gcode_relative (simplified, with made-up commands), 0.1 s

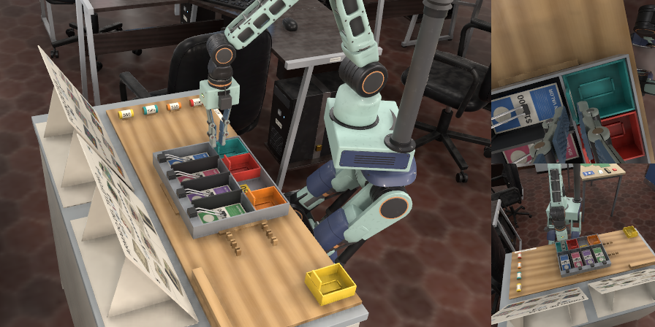R 440 123 98, -1 -1 -100, -92 -39 1, 15. Base. Camera 453 1570 1103, -6 -80 -60, -100 2 7

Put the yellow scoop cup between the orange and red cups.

G91 G1 X-6.6 Y15.5 Z7.4 A0.0 B0.0 C0.0 S18.0
